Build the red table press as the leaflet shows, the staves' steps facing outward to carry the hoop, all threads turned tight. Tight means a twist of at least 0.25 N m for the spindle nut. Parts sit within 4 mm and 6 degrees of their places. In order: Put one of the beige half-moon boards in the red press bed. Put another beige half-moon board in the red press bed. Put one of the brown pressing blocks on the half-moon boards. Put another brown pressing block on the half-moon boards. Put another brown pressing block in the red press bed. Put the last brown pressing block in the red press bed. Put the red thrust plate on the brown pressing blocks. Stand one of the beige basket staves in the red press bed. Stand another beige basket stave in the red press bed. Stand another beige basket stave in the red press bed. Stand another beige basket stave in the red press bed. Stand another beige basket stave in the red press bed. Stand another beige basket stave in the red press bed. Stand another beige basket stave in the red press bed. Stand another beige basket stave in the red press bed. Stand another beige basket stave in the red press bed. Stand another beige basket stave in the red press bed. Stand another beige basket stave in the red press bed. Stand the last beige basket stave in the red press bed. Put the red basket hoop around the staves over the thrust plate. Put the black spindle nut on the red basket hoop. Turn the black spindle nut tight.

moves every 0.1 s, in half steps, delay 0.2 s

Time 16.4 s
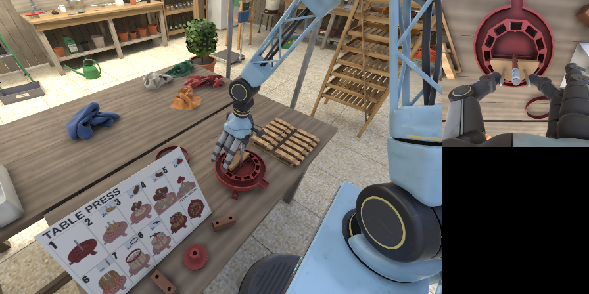C544 R519648400498600498431497428056t500458675i530605672m500538678r470605672e576484366

R500506500
R497506501
R497508501
R500510500
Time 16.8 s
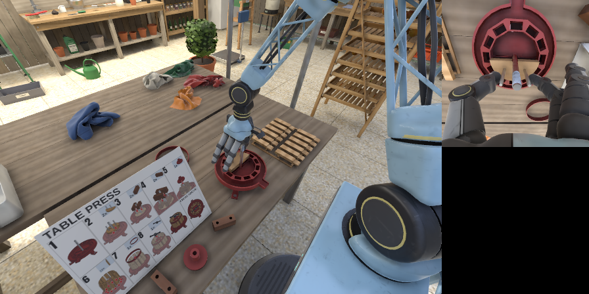C544 R519650401498600498431497428056t500458675i530605672m500538678r470605672e575485367

R500514500
R500518500
R500518500
R501516498
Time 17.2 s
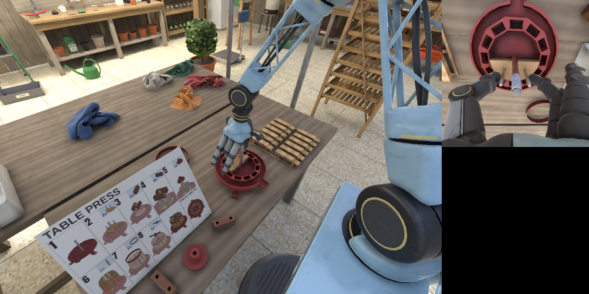C544 R519653401498600498431497428056t500458675i530605672m500538678r470605672e574487369

R501508498
hold
hold
Rt500504500m500495499
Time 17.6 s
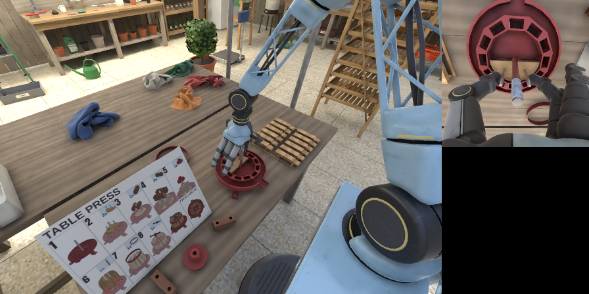C544 R519655401498600498431497428057t500458676i530605672m500539678r470605672e573488370

Rt500501500m500498500
R500500500t500499500m500501500
hold
Rt500499500m500501500
R500498500t500499500m500501500
R500490500t500496500m500503500
R500478500t500493500i500506496m500507500r500506496
R500460500i500512492m500507500r500512492
R500448500i500512491r500512491
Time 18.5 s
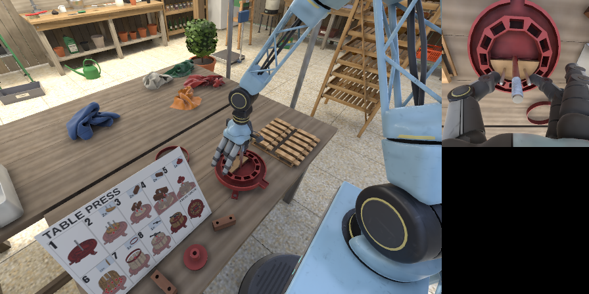C544 R519653401498600498431497428064t500454675i530606671m500542678r470606671e574486369

R500464500i500510492r500510492
R500488500i500509493r500509493
R499500502499500502500i500507494r500507494
R500500500
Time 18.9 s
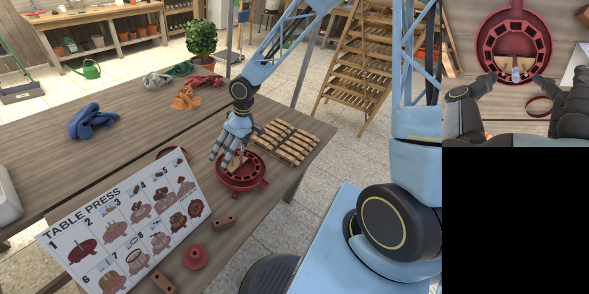C544 R519645401498600498431497428073t500451675i530620661m500547678r470620661e577483364

hold
R498500499500502500500i500501499r500501499
R487492502500510500500
R473478503501522498500
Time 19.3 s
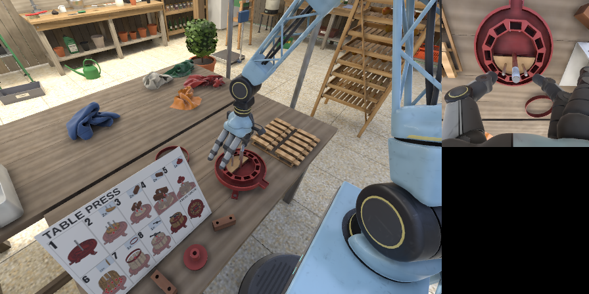C544 R519645401497600498431496428073t500451675i530624657m500547678r470624657e577483364

R445462504501540498500
R418450507501554498500
R406458504500558496500
R401476501500558496500
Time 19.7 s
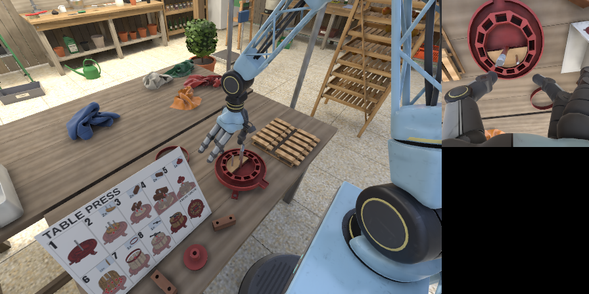C544 R508638402498600499413498450073t500450675i530624657m500547678r470624657e570480359

R398490498501560498500
R397500495501562498500
R397506492501564498500
R394514489502566501500
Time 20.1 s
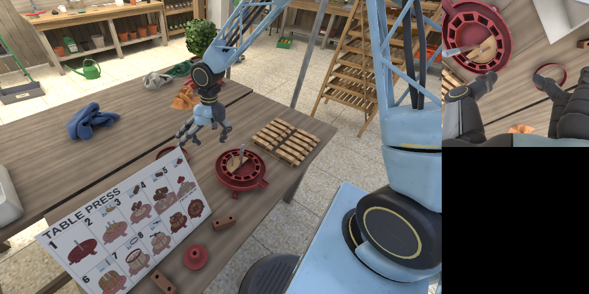C544 R483635401501600499400501500073t500450675i530624657m500547678r470624657e554484357

R391516485502568501500
R389518477502572501500e416536487
R386520470502572501500
R388518458502572501500
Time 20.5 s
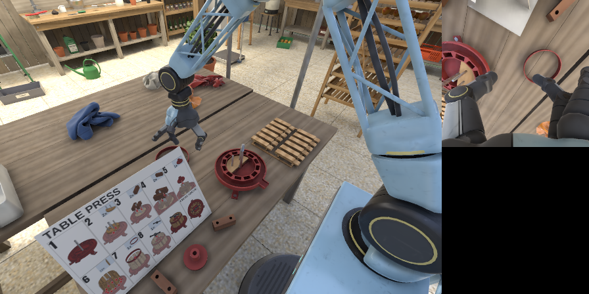C544 R462638398501600499411501546073t500450675i530624657m500547678r470624657e535491355

R390514443502570501500
R396510428503568502500
R405510417503568502500
R413510410503570504500
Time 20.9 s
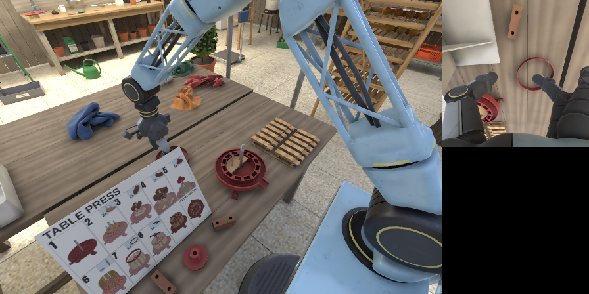C544 R438641385501600500447501585073t500450675i530624657m500547678r470624657e516498345

R423512408503572504500
R428512411502574501500
R432514413502576501500
R432518416502576501500
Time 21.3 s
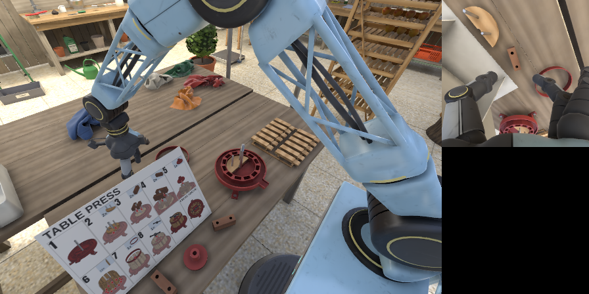C544 R420644366501600500500500600073t500450675i530624657m500547678r470624657e503503329

R437522416503576499500
R439528420503572499500
R453534437502558501500
R470538460502540501500
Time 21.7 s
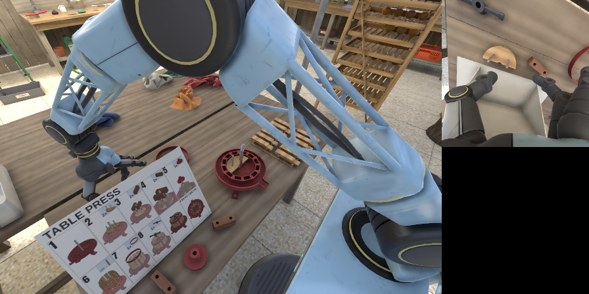C544 R405650345502600501559498581073t500450675i530624657m500547678r470624657e491511312

R486534483502520501500
R496528495
R500518500
hold
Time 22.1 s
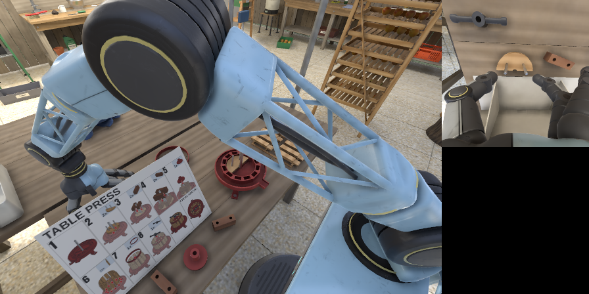C544 R402656342503600502569497572073t500450675i530624657m500547678r470624657e486518307

hold
R501500498
hold
hold
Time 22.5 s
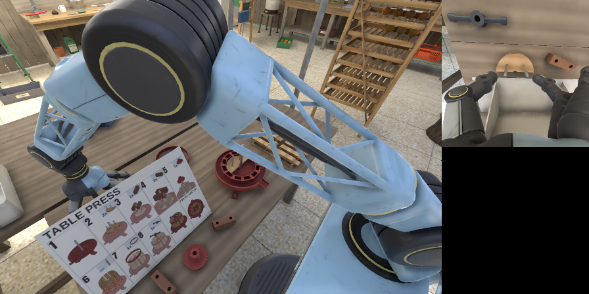C544 R402657342502600502569497572073t500450675i530624657m500547678r470624657e486518307

R504508500
R509520500500498500500
R507534499
R503540499
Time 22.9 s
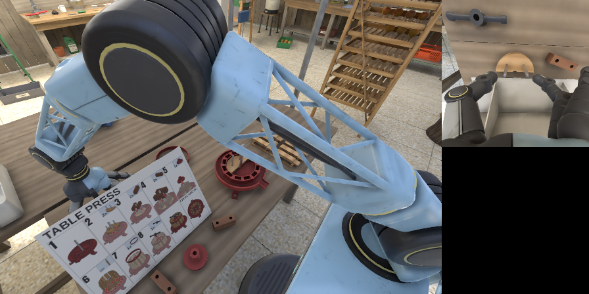C544 R403660342502600502569497573073t500450675i530624657m500547678r470624657e486519307

R503536499e492516514
R502524501e496510511
R501510503e498504503
Re498502499
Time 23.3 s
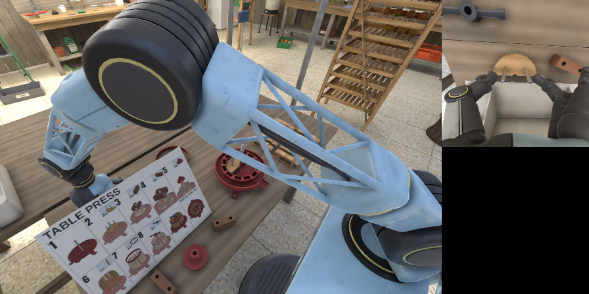C544 R403667342502600502568497573073t500450675i530624657m500547678r470624657e484522309

hold
hold
hold
hold
hold
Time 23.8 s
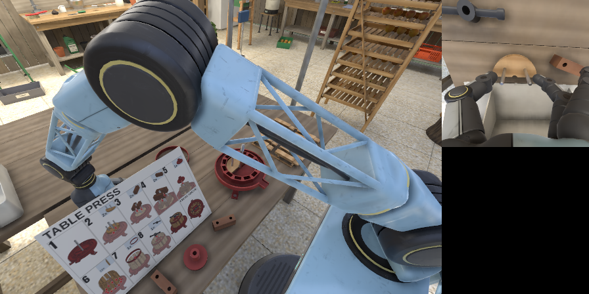C544 R403667342502600502568497573073t500450675i530624657m500547678r470624657e483523309

Rt500504500m500497500
Rt500507500m500493500
Rt500510500m500490500
Rt500502500m500497500
Rt500505500i500495505m500493499r500495505
Rt500505500i500493506m500492499r500493506
